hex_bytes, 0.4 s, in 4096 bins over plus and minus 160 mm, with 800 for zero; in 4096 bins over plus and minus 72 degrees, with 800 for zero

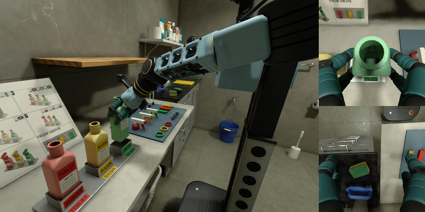R 238 121 1150, 0 100 0, -43 0 -90, 112, tips 19 -66 131, 19 66 131, -19 66 131, -19 -66 131. L -139 218 496, -59 76 26, 40 0 92, 49, tips 19 32 131, 19 -33 131, -19 -33 131, -19 33 131. Base. Camera 376, 1 34 94, 100 -4 0

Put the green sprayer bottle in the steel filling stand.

7FB8018018008008000008008008008008008008008008008008008007FB8017FD800800800B0C800800800800800800800800800800800800800800800
